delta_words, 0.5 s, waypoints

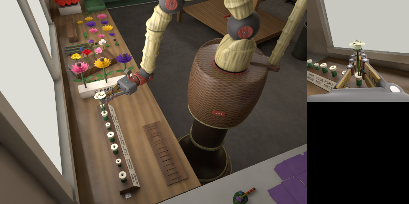R -241 742 702, -73 3 -68, -68 0 73, 3. Base. Camera 1772, 0 73 68, 100 0 0

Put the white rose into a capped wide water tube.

R right 1 down 60 tipaway 0 close 3 B500500500
